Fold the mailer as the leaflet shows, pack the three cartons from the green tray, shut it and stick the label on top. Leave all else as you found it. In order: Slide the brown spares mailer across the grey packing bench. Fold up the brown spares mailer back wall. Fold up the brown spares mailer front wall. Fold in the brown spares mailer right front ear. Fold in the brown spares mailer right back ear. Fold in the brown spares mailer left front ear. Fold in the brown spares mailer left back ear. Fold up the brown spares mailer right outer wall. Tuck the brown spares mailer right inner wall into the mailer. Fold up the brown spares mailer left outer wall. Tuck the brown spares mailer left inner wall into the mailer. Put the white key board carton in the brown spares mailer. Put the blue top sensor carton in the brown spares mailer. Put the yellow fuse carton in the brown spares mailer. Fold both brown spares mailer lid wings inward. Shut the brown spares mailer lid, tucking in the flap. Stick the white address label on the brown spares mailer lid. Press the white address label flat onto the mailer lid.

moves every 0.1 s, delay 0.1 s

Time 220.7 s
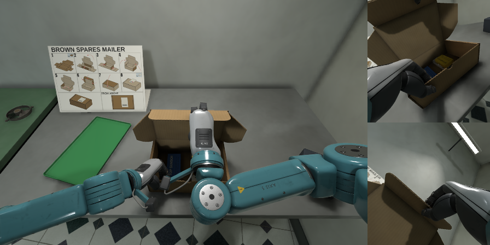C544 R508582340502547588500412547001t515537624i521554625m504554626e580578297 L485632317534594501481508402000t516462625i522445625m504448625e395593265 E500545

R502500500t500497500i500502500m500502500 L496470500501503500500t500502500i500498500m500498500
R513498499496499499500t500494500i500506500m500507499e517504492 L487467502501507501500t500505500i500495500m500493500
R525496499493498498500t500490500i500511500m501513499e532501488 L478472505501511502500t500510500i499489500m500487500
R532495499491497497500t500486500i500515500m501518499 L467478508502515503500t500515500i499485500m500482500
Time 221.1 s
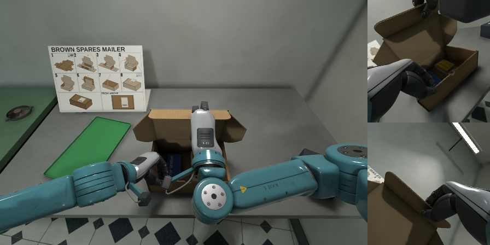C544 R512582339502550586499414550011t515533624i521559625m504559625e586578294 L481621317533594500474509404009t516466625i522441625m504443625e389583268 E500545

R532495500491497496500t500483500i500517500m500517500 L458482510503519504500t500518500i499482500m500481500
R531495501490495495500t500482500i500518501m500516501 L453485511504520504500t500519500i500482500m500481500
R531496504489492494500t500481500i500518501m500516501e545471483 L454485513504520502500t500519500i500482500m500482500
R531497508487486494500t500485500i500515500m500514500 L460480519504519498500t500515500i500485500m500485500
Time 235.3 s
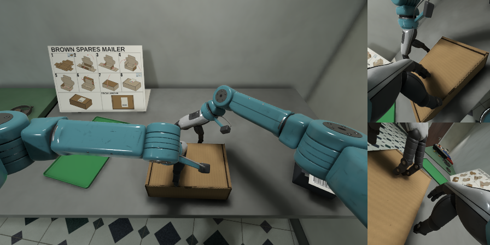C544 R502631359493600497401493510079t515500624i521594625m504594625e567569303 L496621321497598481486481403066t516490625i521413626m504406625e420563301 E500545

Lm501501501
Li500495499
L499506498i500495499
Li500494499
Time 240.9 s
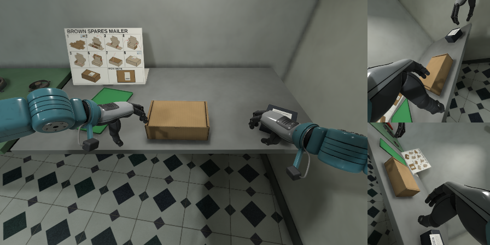C544 R559604346498586551458453578034t515522625i521571625m504572625e628562259 L461600343512598517441521422084t515503624i521404625m504404626e380551276 E500545

R521506513517523504500t500504499i500497499m500497499
R520505513516523504500t500502500i500499500m500499500
R520506513516523504500t500505499i500497499m500498499e485528506
R520506513516523504500t501509498i500494499m500497499e482528508
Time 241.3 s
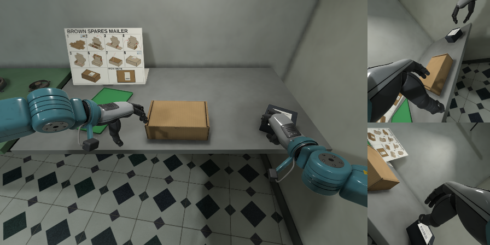C544 R567605351510574566483436575030t515524624i521569625m504569625e625571259 L461600343512598517441521422084t515503624i521404625m504404626e380551276 E500545

R519506513516523504500t500499500i500501500m500500501e479530509
R519507513516523504500t500497501i500503501m500501501e475530510
R520507514516522504500
R518506513515521504500m500501500
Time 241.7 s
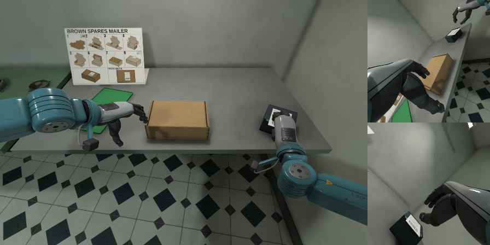C544 R577608358531558576514419556028t515525624i521569625m504569625e614586264 L461600343512598517441521422084t515503624i521404625m504404626e380550276 E500545

R511505508509514502500
hold
R501499500
R500499500500500500500
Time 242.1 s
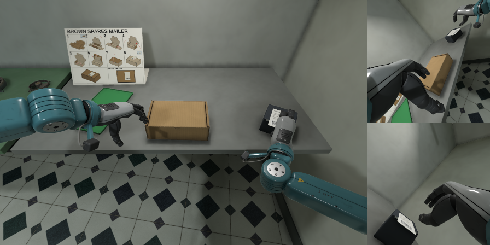C544 R582609361542550576524413544030t515524624i521569625m504570625e609590266 L461601343512598517441521422084t515503624i521404625m504404626e380551276 E500545

R500500500
R502510503
R508526509
R512539514500501500500
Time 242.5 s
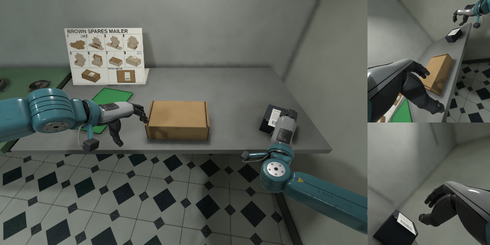C544 R582612362542550576524413544030t515524624i521569625m504570625e607592266 L461601343512598517441521422084t515503624i521404625m504404626e380551276 E500545

R514543515500502500500
R512534515e485507509
R511517515
R510505516
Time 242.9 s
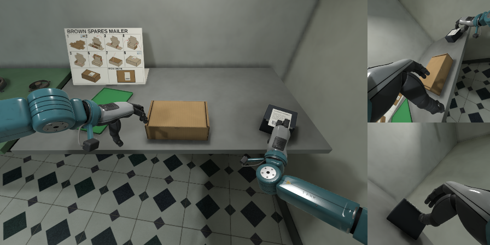C544 R588627368544550575525413543030t515524624i521569625m504570625e601595269 L461601343512598517441521422084t515503624i521404625m504404626e380551276 E500545

R510503516
R508501513
hold
R501500501
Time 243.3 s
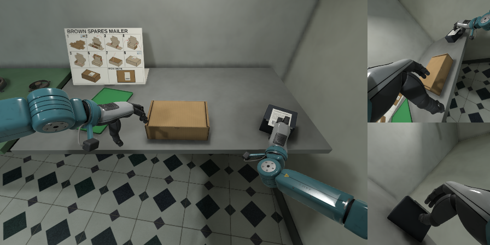C544 R591628374544550575525413543030t515524624i521569625m504570625e600594271 L461600343512598517441521422084t515503624i521404625m504404626e380551276 E500545

hold
hold
Rt500506500i500495500m500495500
hold
Ri500495500m500495500
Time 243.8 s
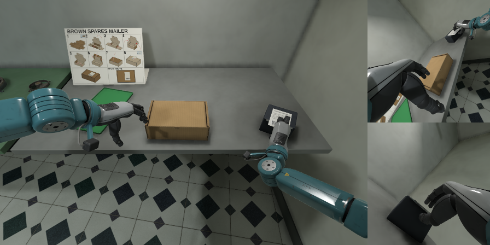C544 R591628374544550575525413543025t515527625i521567625m504567626e600594271 L461600343512598517441521422084t515503624i521404625m504404626e380551276 E500545

Rt500505500i500495500m500495500
Rt500504500i500495500m500495500
Rt500504500i500495500m500494500
Rt500505500i500495500m500494500
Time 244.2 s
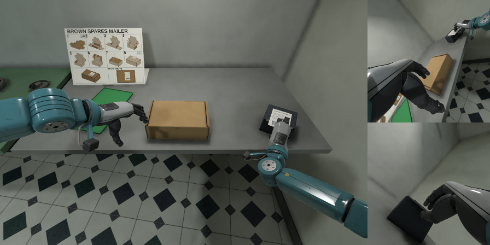C544 R591628374544550575525413543012t515533625i521560625m504560626e600594271 L461600343512598517441521422084t515503624i521404625m504404626e380551276 E500545

Rt500505500i500495500m500494500
Rt500505500i500494500m500494500
Rt500505500i500494500m500494500
Rt500505500i500496500m500500499
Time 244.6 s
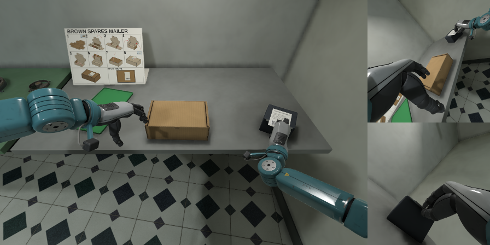C544 R591627374544550575525413543002t515537625i521555626m504555627e600594271 L461600343512598517441521422084t515503624i521404625m504404626e380551276 E500545

Rt500504498i500497498m500497498
Rt501510496i499493497m500495497
Rt501515494i499489495m500493497
Rt501516494m501493497
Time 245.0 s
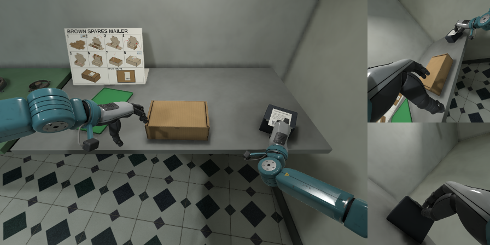C544 R591627374544550575525413543000t515539624i521554626m504554626e600594271 L461600343512598517441521422084t515503624i521404625m504404626e380551276 E500545

Ri499489496
hold
Rm500493497
hold
R500501500
R500495501
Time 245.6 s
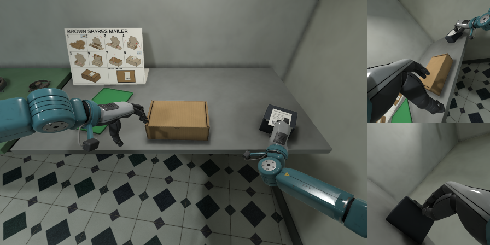C544 R591627374544549575525413543000t515540624i521553626m504554626e600594271 L461600343512598517441521422084t515503624i521404625m504404626e380551276 E500545

R501487502499500501500
R502479504498500502500
R503474506496500502500
R505471509495500503500
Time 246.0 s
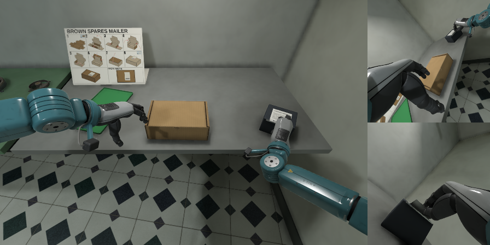C544 R592621375543552574526414545000t515542623i521552625m504553625e603591271 L461600343512598517441521422084t515503624i521404625m504404626e380551276 E500545

R506470510495500503500e513483506
R506465509494500504500
R503462505493500505500
R496463493494500504500
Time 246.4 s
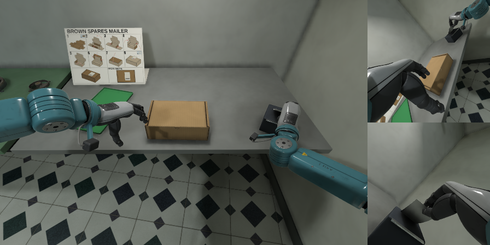C544 R594608379540560569531420552000t515542623i521552625m504553625e609584273 L461600343512598517441521422084t515503624i521404625m504404626e380550276 E500545

R488467480496500502500
R483471471
R479475467500499500500e510493493
R473484469500494500500
